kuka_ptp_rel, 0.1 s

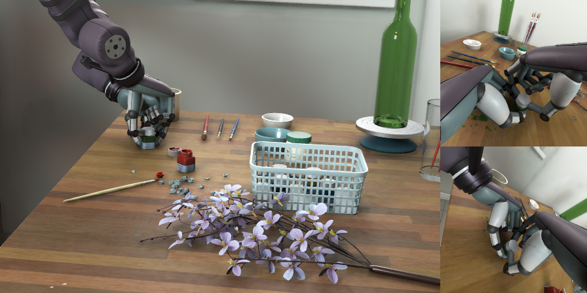R joints 13 40 10 111 -38 -4 -9, 646 -192 27, 7 4 -100, 83 56 8, 11, tips 16 22 122, 16 61 123, 7 35 80, -9 32 70, -22 32 63. L joints 13 76 45 88 32 -21 -37, 655 -185 15, 3 -78 -63, -100 -4 0, 15, tips 16 -13 139, 15 -47 141, 7 -37 66, -9 -36 58, -23 -36 52. Torso joints 476. Camera 450 -1666 473, 22 93 -30, 97 -22 4

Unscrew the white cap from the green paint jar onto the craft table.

R: GRIP(0.0)
R: SET_thumb({thumb_x 0.4, thumb_y 4.6, thumb_z -1.8})
R: SET_index({index_x 0.7, index_y -4.4, index_z -2.5})
R: SET_ring({ring_x 0.0, ring_y -0.4, ring_z -1.1})
L: GRIP(0.1)
